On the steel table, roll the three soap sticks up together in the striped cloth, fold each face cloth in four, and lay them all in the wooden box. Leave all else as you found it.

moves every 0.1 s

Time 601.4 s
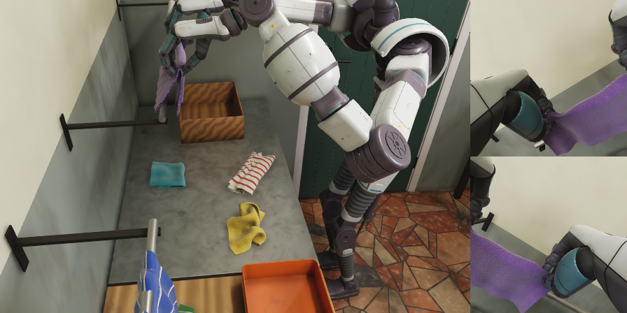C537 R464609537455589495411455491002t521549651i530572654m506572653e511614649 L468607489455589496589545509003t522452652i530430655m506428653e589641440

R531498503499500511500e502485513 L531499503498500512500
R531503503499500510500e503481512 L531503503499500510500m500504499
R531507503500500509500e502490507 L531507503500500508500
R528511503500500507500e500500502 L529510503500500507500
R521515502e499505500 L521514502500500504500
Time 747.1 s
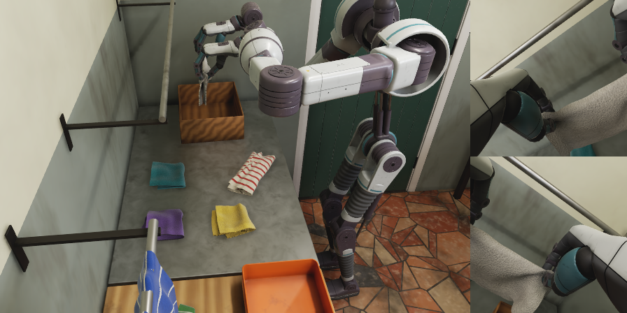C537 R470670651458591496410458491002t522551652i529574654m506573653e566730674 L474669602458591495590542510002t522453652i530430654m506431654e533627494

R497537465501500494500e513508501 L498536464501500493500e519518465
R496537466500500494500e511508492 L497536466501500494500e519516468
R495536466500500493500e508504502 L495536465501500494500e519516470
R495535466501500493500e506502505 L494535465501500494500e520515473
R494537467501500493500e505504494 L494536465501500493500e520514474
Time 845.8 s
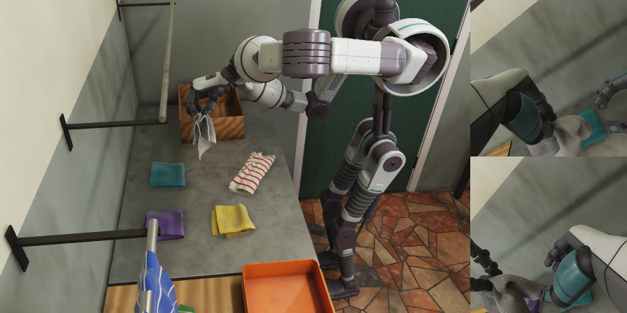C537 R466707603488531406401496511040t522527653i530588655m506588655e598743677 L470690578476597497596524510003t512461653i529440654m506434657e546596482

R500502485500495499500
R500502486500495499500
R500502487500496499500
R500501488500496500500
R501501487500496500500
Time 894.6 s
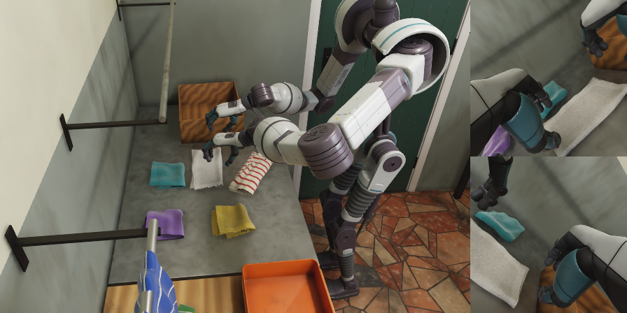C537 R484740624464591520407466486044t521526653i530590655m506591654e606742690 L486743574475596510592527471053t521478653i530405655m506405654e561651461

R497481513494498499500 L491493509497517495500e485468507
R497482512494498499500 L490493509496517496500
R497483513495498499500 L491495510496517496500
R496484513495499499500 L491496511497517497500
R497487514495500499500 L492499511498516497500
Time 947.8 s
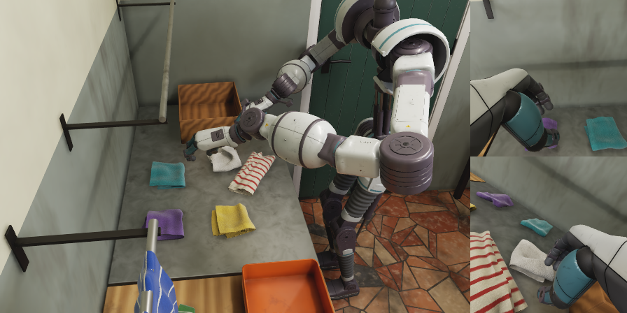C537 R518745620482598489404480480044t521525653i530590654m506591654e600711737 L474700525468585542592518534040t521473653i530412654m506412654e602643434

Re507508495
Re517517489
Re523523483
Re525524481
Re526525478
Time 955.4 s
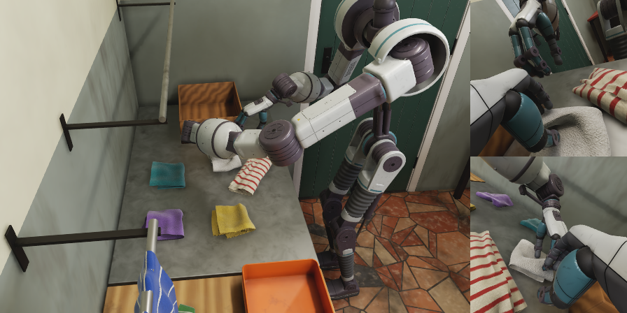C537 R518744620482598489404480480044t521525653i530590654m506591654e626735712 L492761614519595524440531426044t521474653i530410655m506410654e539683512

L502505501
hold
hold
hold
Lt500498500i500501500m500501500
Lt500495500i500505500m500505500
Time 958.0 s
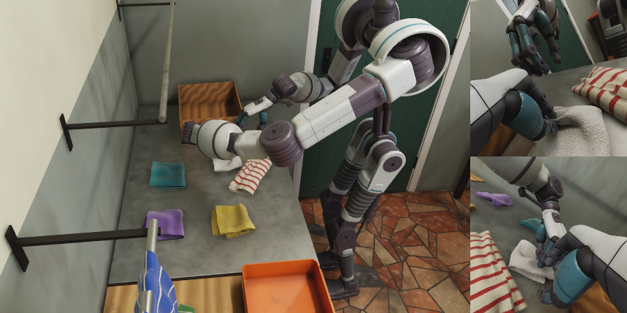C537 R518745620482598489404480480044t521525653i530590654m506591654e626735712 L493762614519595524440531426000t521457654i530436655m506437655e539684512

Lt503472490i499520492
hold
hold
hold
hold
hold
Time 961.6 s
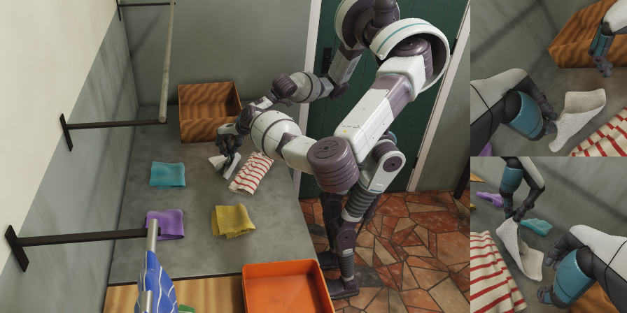C537 R518745620482598489404480480044t521525653i530590654m506591654e626735712 L497739579494600504584507446000t519457654i531438655m506438655e567662458

L503500488499483500500
L503500489499484500500
L503501489499484500500
L504502489499483501500
L504503489500483501500
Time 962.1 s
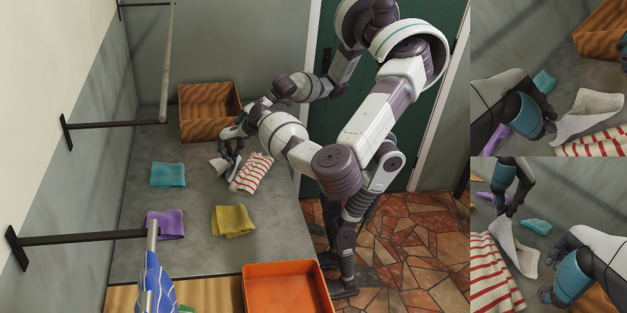C537 R518745620482598489404480480044t521525653i530590654m506591654e626735712 L498739573493600502596508474000t519457654i531438655m506438655e570668458

L503503489500483501500
L503503490499483501500e500509504
L503504491499484501500e499508505
L502503492499486501500e499508505
L503504493499488501500e499509505
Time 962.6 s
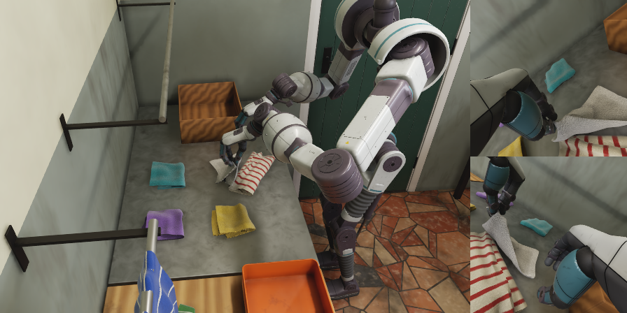C537 R518745620482598489404480480044t521525653i530590654m506591654e626735712 L499741568491600500600509502000t519457654i531439655m506438655e572673459

L503503495499491501500
L501502496499493501500
hold
hold
hold
hold
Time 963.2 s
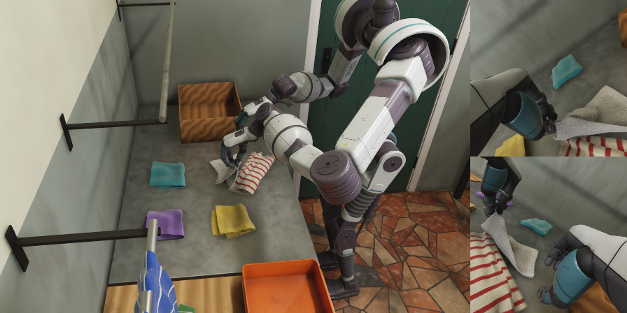C537 R518745620482598489404480480044t521525653i530590654m506591654e626735712 L500741566490599499599510510000t518457654i531439655m506438655e571676460

R496503496501500499500t500502500i500498500m500497500
R491505491502499499500i500499500m500499500
R486508487502499499500t501509499i500494499m500497499
R484510485502499499500t500502500i500498500m500498500
R483513485502498499500t500503500i500498500m500498500
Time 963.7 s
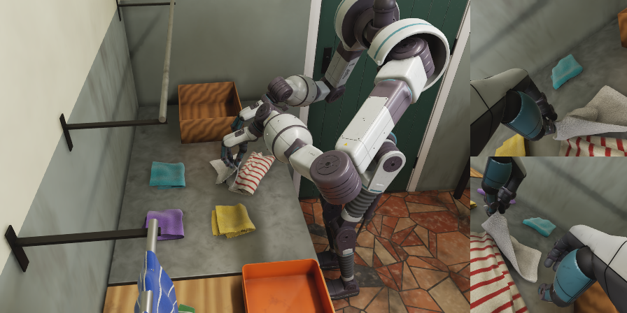C537 R513748615484598491404482478035t522531652i530586654m506588654e620737706 L500741566490599499599510510000t518457654i531439655m506438655e571676461

R483513486503498499500t500510498i500493499m500495499
R486514487503498499500t499500500i500499500m500500501
R488515489502499499500t499496501i500503501m500501501
R490516491501499499500
R491517493501499499500t500497501
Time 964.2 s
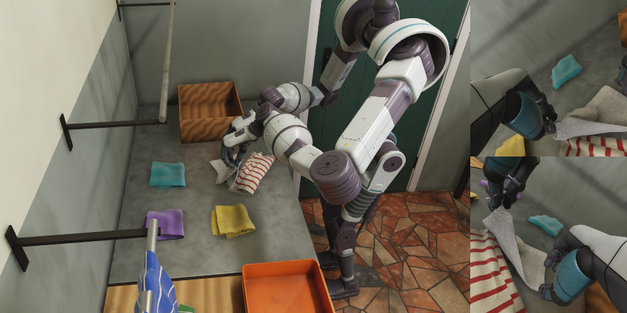C537 R506756609486599495404485475036t521530653i530586655m506586655e613740700 L500741566490599499599510510000t518457654i531439655m506438655e571676461

R493517495501499500500
R495517497501499500500
R497516498
R499514499
R500512500
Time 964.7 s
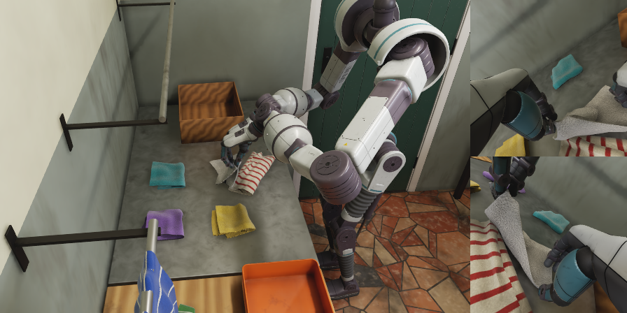C537 R503764607487599497405486473037t521529653i530587655m506587655e613740698 L500741566490599499599510510000t518457654i531439655m506438655e571676461

R500511500
R500510500
R500510500
R500508501
R500506500
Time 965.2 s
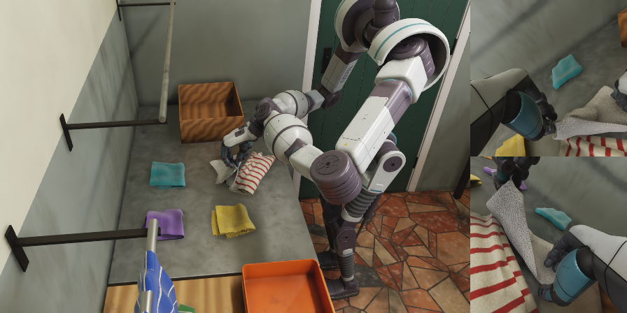C537 R503769607486599496405486473037t521530653i530587655m506587655e614741697 L500741566490599499599511510000t518457654i531439655m506438655e571676461

R500506500
R500506500
Rt501499500
Rt501498500
Rt501501501i500497500m500497500
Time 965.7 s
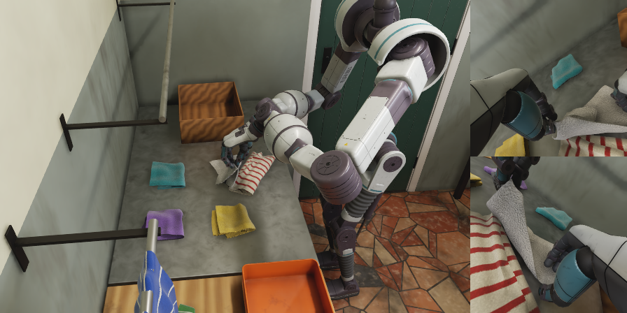C537 R504769607487599496405487473036t521530653i530587655m506587655e614741697 L500742567490599499599510510000t518457654i531439655m506438655e571676461

Rt501503501i500494500m500494500
Ri500493500
Rt501505500i500493500m500494500
Rt501506500i500493500m500494500
Ri500493500m500494500
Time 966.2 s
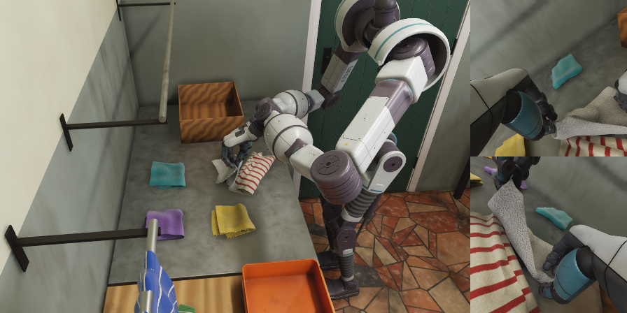C537 R504769607487599496405487473023t521534654i530577655m506577655e614741697 L500741567490599499599510510000t518457654i531439655m506438655e571676461

Rt501506499i500492499m500494499
Rt501506499i500492499m500494499
Rt500506500i500493500m500494500
Ri500494500m500495500
Rt500504500i500493499m500495500
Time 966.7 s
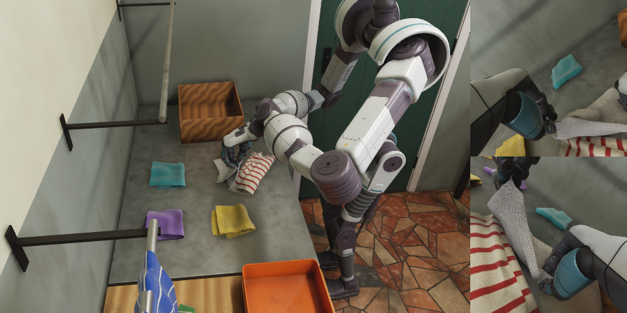C537 R503769607487599496405486473009t521539654i530569656m506569655e614741697 L500741566490599499599510510000t518457654i531439655m506438655e571676461

Rt500507500i500492499m500494500
Ri500493499m500495500
Rt500508499i500497499m500494499
Rt500509498i500493498m500497499
Rt501519494i499487495m500494497
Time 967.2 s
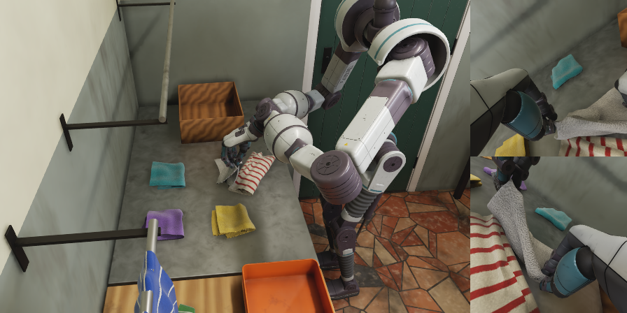C537 R503769607486599496405486474003t522541655i530564655m506565655e614741697 L500741566490599499599510510000t518457654i531439655m506438655e571676461

Rt502527491i499483493m501492496
Rt503529490i499481492m501491496
Rm501491496
hold
Ri491486494
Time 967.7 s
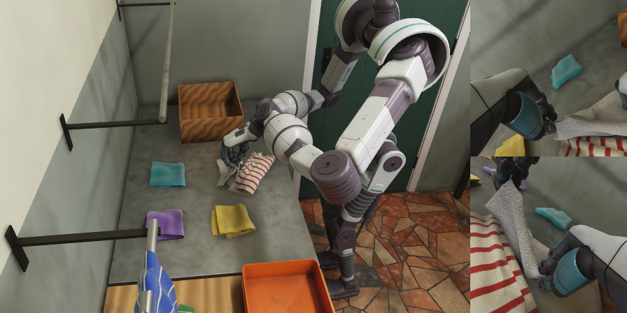C537 R503769607486599496405486474000t523543654i537561654m506564655e614741697 L500741567490599499599510510000t519457654i531439655m506438655e571676461

Ri491486494
Ri494484493
Ri498482493
Rt503528490
R500505501
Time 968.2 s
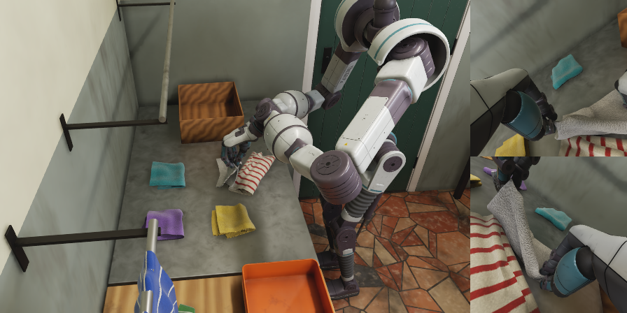C537 R503769607486599496405486474000t522543654i532561655m506563655e614741697 L500741567490599499599511510000t519457654i531439655m506438655e571676461

R499500501 L499498499
R498494502 L497496500
R496486503500501500500 L495493500
R494480504500502500500e489498500 L495492501
R493476504500503500500e487498499 L494491501
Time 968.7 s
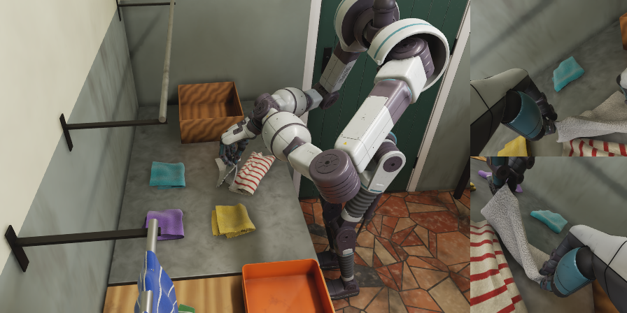C537 R501762609486599496404486476000t521543654i532561655m506563655e612740697 L498738567490599499599511510000t519457654i531439655m506438655e570675461

R492474504500503500500 L493490501
R491474504500502500500 L492489501
R490474504501502500500 L492491501
R490476504501502500500 L490491501
R489478504500502499500 L490491501
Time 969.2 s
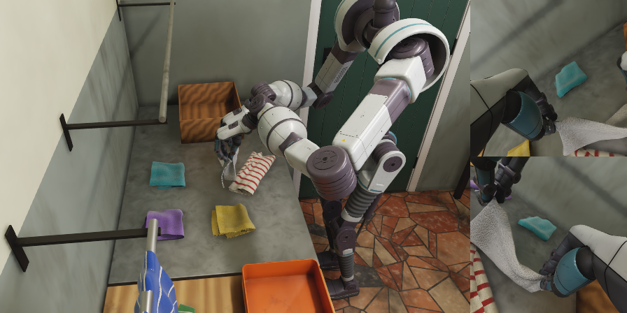C537 R496749611486599497403486479000t521543654i532561655m506563655e604739696 L493733567490599499599511510000t519457654i531439655m506438655e568672461

R487477506500502499500 L489491501e494493502
R484476507500502500500 L488491502500500501500e493493502
R482475507500502500500 L487490502
R480477507500502500500 L486492502
R478476507500502500500 L484490501500500501500
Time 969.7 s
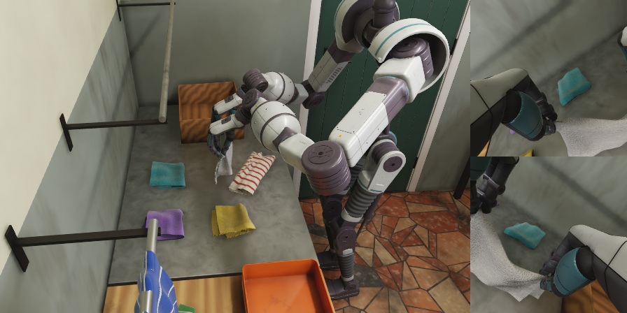C537 R487736614486599498402486483000t521543654i532561655m506563655e593737694 L486728568489599498599511510000t519457654i531439655m506438655e564670463

R477478508500502500500 L484491502
R478482507500502500500 L484493502500500502500
R478485507500502500500 L483494502
R478490506500502500500 L483496502e493496506
R477494505 L482498502500500501500e492496506
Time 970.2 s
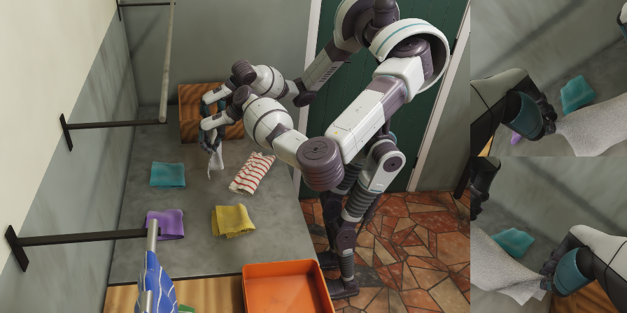C537 R475728618487599498402486487000t521543654i532561655m506563655e582734691 L477724569487599498599513510000t519457654i531439655m506438655e561668466

R477498504500501501500 L480500503500500502500e492498507
R476500505500502501500 L479503503
R474499505500502502500 L477500503500500502500
R474499504e486493499 L476501503500500502500
R477501503500501502500 L478503503
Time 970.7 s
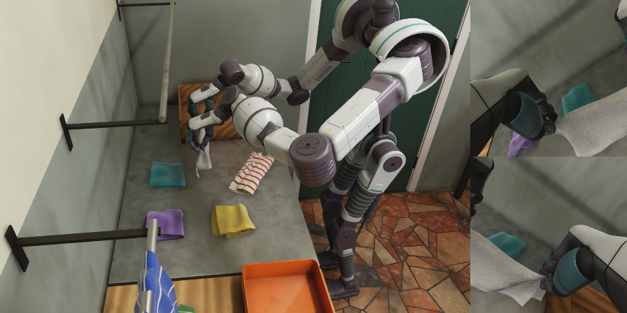C537 R462728620485599499402485489000t521543654i532561655m506563655e575731689 L465725571484599498598516510000t519457654i531439655m506438655e556668471

R478499503 L479502502500500502500
R483499502500501502500 L483501502
R488499501 L488501501
R494500500 L494501500e497498502
R498500500 Le499497501
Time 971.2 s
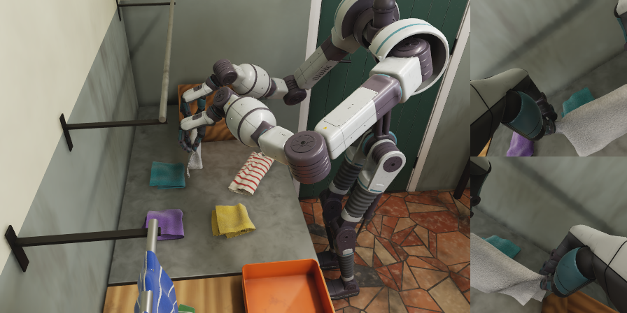C537 R455727621483599499402483490000t521543654i532561655m506563655e570729688 L458726571483599498598517510000t518457654i531439655m506438655e553668474

hold
hold
hold
hold
hold
hold
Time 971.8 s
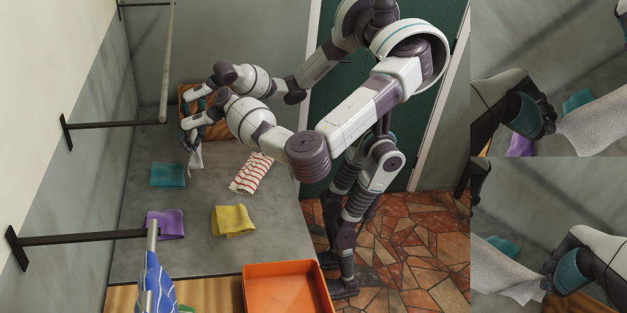C537 R455727621483599499402483490000t521543654i532561655m506563655e571729688 L458726571483598498598517510000t518457654i531439655m506438655e553668474

hold
hold
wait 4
R500501500 L500501500
R499503501500500501500 L499503500500500501500
R499505501499500502500 L499505499500500502500
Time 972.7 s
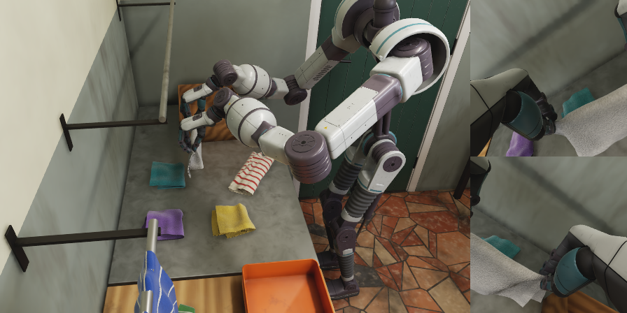C537 R454728621482598499402482490000t521543654i532561655m506563655e571729688 L458726571482598498598518510000t518457654i531439655m506438655e553668474

R498506501499500502500 L498506498500500502500
R498505501500500503500 L498506498500499503500
R498506502500500503500 L498506498500499503500
R498507502500500503500 L499507499500500502500
R498506502 L498505499499500502500
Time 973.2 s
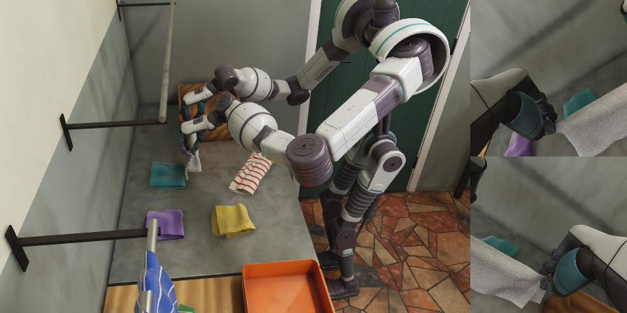C537 R453731622477597498403477490000t521543654i532561655m506563655e574730689 L457730571478598498597522510000t519457654i531438655m506438655e555671474

R498504501500500502500 L499504499499500502500
R499503501 L499504499500500502500
hold
R500500500
hold
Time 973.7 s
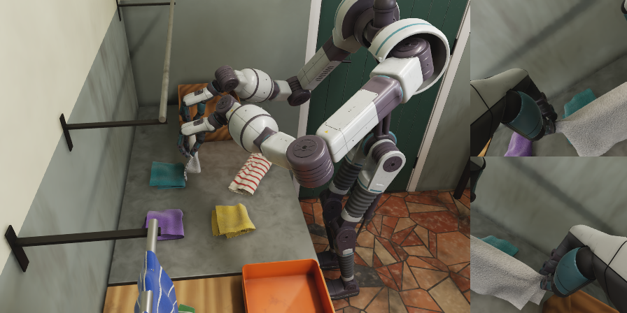C537 R453732622476597498403476490000t521543654i532561655m506563655e575731689 L457731570476597498596524510000t519457654i531438655m506438655e555672474

hold
hold
hold
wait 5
L500500500498500500500
L500500500496500501500
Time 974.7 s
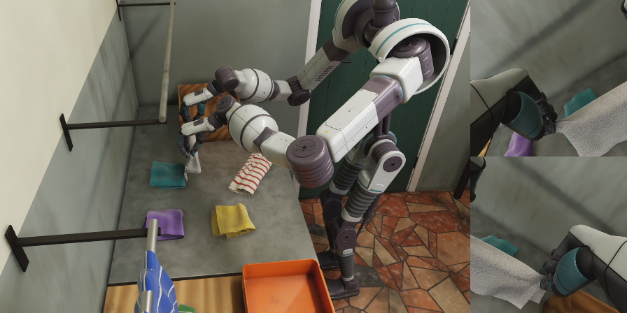C537 R453732622476597498403476490000t521543654i532561655m506563655e575731689 L457731570476597497596524510000t519457654i531438655m506438655e555672474

L501500501494501502500
L501500501493501502500
L501500501492500502500e492496507
R499500500500500499500 L500501501491500502500
L500501501490500503500
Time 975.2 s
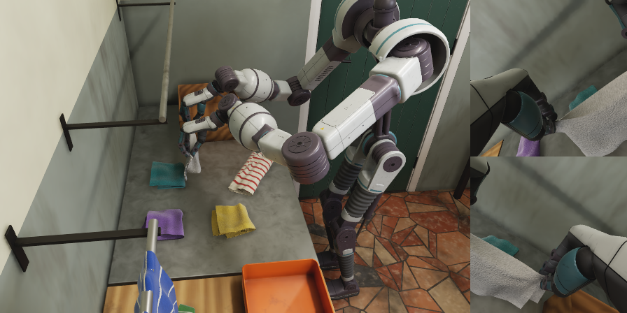C537 R453733622477597498403477490000t521543654i532561655m506563655e575731689 L457731570472595485595529506000t519457654i531438655m506438655e552671477

L500501500490500503500
L501501500491501502500
L501500500492501502500
L501501500494500502500
L500501500495500501500
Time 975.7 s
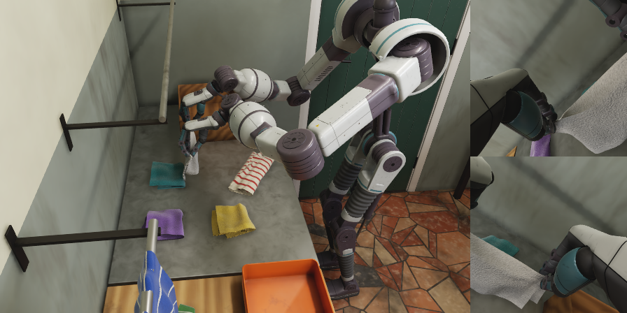C537 R453732622477597498403477490000t521543654i532561655m506563655e575731689 L457731570467590472594534501000t519457654i531439655m506438655e549671481

R500500501500500499500
hold
hold
hold
hold
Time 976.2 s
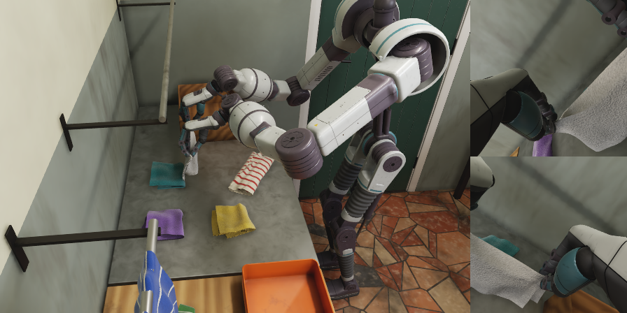C537 R453732622478597498403478490000t521543654i532561655m506563655e574731689 L457731570467589469594534500000t519457654i531439655m506438655e548671482

hold
hold
R502504501500500501500 L501504499500500501500
R504507501500500502500 L503507499
R506512501500500502500 L506512499500500502500e502505499
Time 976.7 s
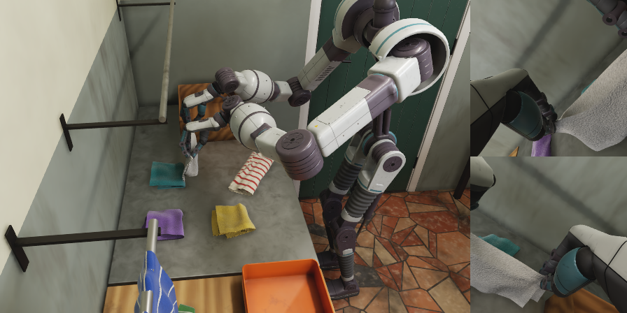C537 R454734622476597498403476490000t521543654i532561655m506563655e576731689 L458733570466589469594535500000t519457654i531439655m506438655e549672482

R506512501500500503500 L507513500499500503500
R507515502500500504500 L508515500499500504500
R508515502499500505500 L509515500500500504500
R511516502499500505500 L511515500500500505500
R513516502499500506500 L513515500500500506500
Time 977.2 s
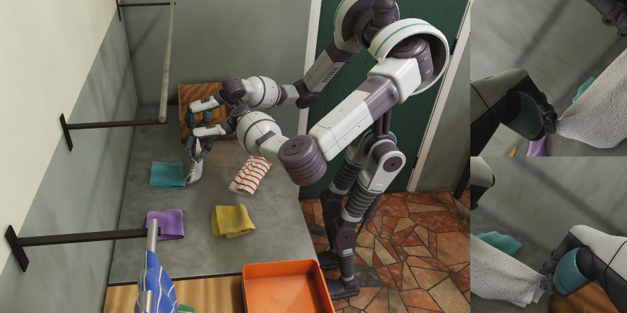C537 R458742622469595497405469491000t521543654i532561655m506563655e585735691 L462740571459586469591543500000t519457654i531438655m506437655e551677482

R515516503500500507500 L514516500501500507500
R516516503500500507500 L515516500501501508500e509512497
R516516503499500507500 L516517500500501507500e509511498
R515516503499500506500 L515516500500501505500e509511499
R515515503500500505500 L515517501501501504500e509512498
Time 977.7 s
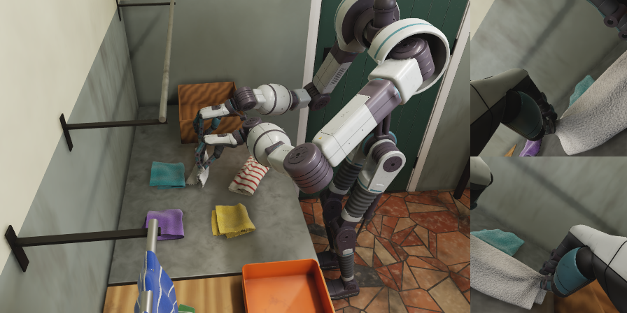C537 R465749623458591496410458491000t521543654i532562655m506563655e600740693 L469747572450581471585553499000t519457654i531438655m506437655e556684481

R515516503500500504500 L515516500502501504500e509511497
R515516502500500503500 L515516500502501503500
R515514502500500503500 L514514499502501503500
R515514503500500502500 L514514500502501502500
R514514503500500502500 L514515500502501502500
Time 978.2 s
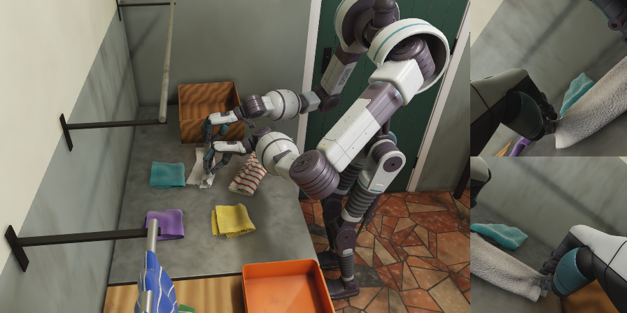C537 R473757624454589496412454491000t521543654i532562655m506563655e612742693 L477755572445580476582557500000t519457654i531438655m506437655e561689480

R513513502 L513513500502502502500
R514514502500500501500 L514514500e507505497
R513512502 L514513500502502501500e506504497
R513512502 L513513500e507505497
R513512501500500501500 L513513500502501500500e508506497
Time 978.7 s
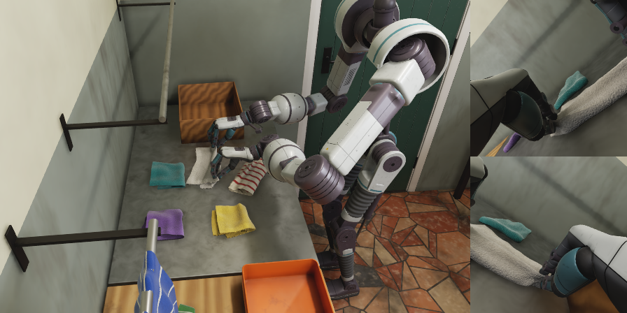C537 R479763624452588496413452491000t521543654i532562655m506563655e622743693 L484761573443579480581559500000t519457654i531438655m506437655e565693478

R512510501 L511511500502501500500e507505497
R509508501 L509508500502501500500e505503497
R506506501 L506506499501501500500
R502503501 L503503499
hold
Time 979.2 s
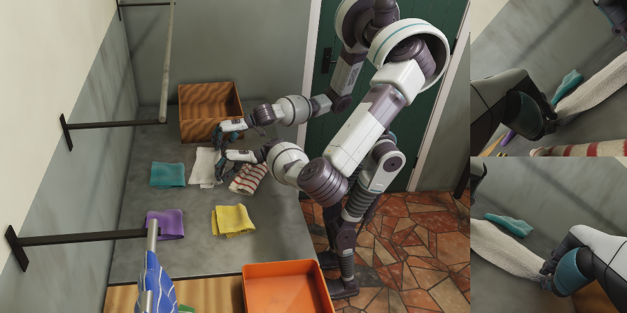C537 R483766625452587496413452491000t521543654i532562655m506563655e627744693 L487764573442580483581559500000t519457654i531438655m506437655e567694477

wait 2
R501500501t502525491i497487494m500495496 Lt505475491i498513494m500507495
Rt501510496i498501499m500506499 Lt504490496i499498499m500495498
Rt500492499i499519502m500520501 Lt503507499i499482501m500479502
Rt500485500i499520501m501516500 Lt503513500i500478500m501484500
Rt500482501i497520500m500516500 Lt502516500i499478499m500485499
